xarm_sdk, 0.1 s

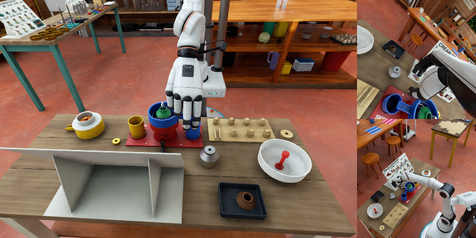R 673 -31 911, 1 -4 -100, 100 -2 1, 51, tips 21 30 176, 34 103 178, 8 102 178, -14 57 94, -31 56 83. Camera 1170 -39 1328, -76 -5 -65, -5 100 -2
arm.set_servo_cartesian([673.4, -30.8, 911.5, 179.7, 2.3, 88.8])
arm.set_gripper_position(321)
arm.move_thumb(21.5, 29.8, 176.3)
arm.move_index(34.0, 102.8, 178.3)
arm.move_middle(8.4, 102.4, 177.8)
arm.move_ring(-13.9, 57.4, 93.9)
arm.move_little(-30.8, 56.4, 83.5)

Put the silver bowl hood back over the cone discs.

arm.set_servo_cartesian([698.8, 2.4, 886.4, 179.4, 1.2, 88.8])
arm.set_gripper_position(320)
arm.move_thumb(21.6, 29.9, 176.3)
arm.move_middle(8.4, 102.5, 177.8)
arm.move_ring(-13.9, 57.5, 94.0)
arm.move_little(-30.6, 55.6, 84.3)
